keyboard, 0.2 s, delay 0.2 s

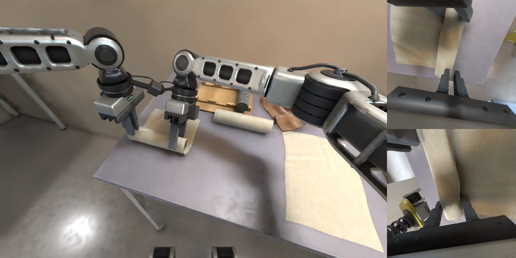R -49 369 275, -17 84 -52, 27 54 79, 43. L -169 333 295, -2 100 -6, -32 -6 -95, 12. Base. Head 0 49. Camera 398, 0 75 66, 100 0 0

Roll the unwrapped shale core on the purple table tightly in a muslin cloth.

R> x5 L> a1 f5 s1
